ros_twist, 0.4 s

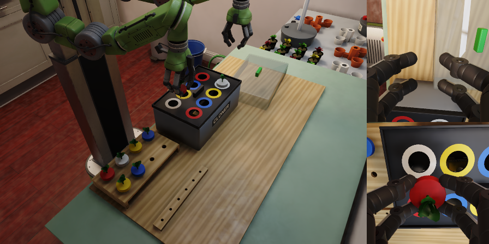R 483 -58 200, 0 -1 -100, 0 100 -1, 25, tips 19 -20 146, 18 21 146, -18 19 146, -18 -20 146. L 502 312 199, 0 0 -100, 100 8 0, 25, tips 19 20 146, 18 -20 146, -18 -21 146, -18 21 146. Base. Camera 934 -642 774, -43 56 -71, 82 58 -3

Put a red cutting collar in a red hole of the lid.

right_twist: {linear: {x: -0.028, y: 0.227, z: -0.006}, angular: {x: 0.00, y: 0.00, z: 0.00}}
right_gripper: {position: 0.010}
right_thumb: {thumb_x: 0.000, thumb_y: 0.002, thumb_z: -0.003}
right_index: {index_x: 0.000, index_y: -0.005, index_z: -0.003}
right_middle: {middle_x: 0.000, middle_y: -0.005, middle_z: -0.003}
right_ring: {ring_x: 0.000, ring_y: 0.005, ring_z: -0.002}
left_twist: {linear: {x: 0.000, y: 0.001, z: -0.001}, angular: {x: 0.00, y: 0.00, z: 0.00}}
left_gripper: {position: 0.025}
left_thumb: {thumb_x: 0.000, thumb_y: 0.000, thumb_z: 0.000}
left_index: {index_x: 0.000, index_y: 0.000, index_z: 0.000}
left_middle: {middle_x: 0.000, middle_y: 0.000, middle_z: 0.000}
left_ring: {ring_x: 0.000, ring_y: 0.000, ring_z: 0.000}
cmd_vel: {linear: {x: 0.000, y: 0.000}, angular: {z: 0.000}}
